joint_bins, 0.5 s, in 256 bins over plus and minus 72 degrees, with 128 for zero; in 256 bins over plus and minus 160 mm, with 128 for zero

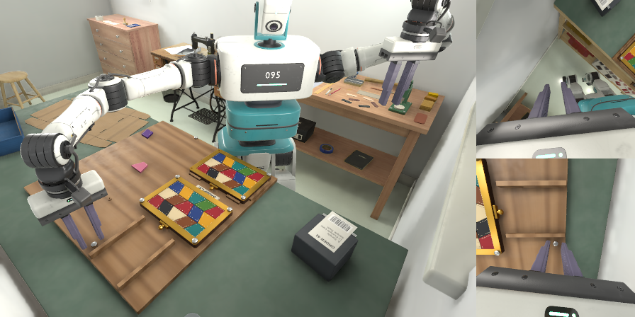R joints 94 54 -89 51 -91 96 -37, 544 -512 44, -1 0 -100, 57 -82 0, 29. L joints 140 62 -99 109 126 -115 53, 329 300 261, 0 0 -100, 0 -100 0, 29. Torso joints 346. Base. Camera 992 -230 602, -78 12 -61, 13 99 2

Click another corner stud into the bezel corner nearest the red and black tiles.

125 128 128 128 128 125 128 57 128 128 128 128 128 128 128 58 128 128 128 128
